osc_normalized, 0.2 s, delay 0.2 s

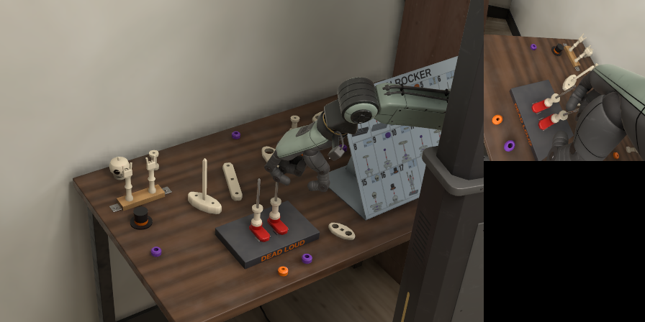R 165 254 181, -1 -13 -99, 66 75 -11, 23, tips 22 27 129, 22 85 130, 8 53 89, -14 48 80. Base. Camera -1049 776 1216, 76 -25 -60, -28 -96 3

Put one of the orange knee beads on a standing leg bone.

[-0.062, 0.039, -0.218, -0.007, -0.096, 0.211, 0.71, 0.006, 0.019, -0.007, 0.009, -0.022, -0.006, -0.001, -0.001, -0.017, 0.000, 0.000, -0.013, 0.000, 0.000, 0.000]
